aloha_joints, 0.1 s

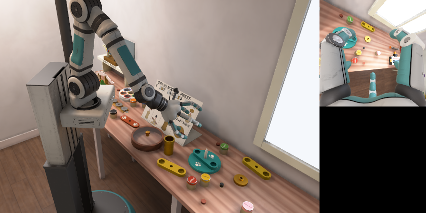R joints 29 5 138 108 30 -38, 562 -138 376, 79 11 -60, 7 -99 -9, 131, tips 0 -74 147, 69 -23 147, 43 59 147, -43 59 147, -69 -23 147. Torso joints 860. Base. Camera 419 -1045 1004, 1 85 -52, 100 1 4
[0.504, 0.086, 2.408, 1.879, 0.527, -0.663, 0.83, 0.000, -0.074, 0.147, 0.069, -0.023, 0.147, 0.043, 0.059, 0.147, -0.043, 0.059, 0.147, -0.069, -0.023, 0.147, 0.860, 0.000, 0.000, 0.000]

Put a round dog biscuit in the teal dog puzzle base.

[0.496, 0.156, 2.342, 1.798, 0.472, -0.585, 0.73, 0.000, -0.069, 0.147, 0.059, -0.019, 0.147, 0.037, 0.050, 0.147, -0.037, 0.050, 0.147, -0.059, -0.019, 0.147, 0.860, 0.000, 0.000, 0.000]
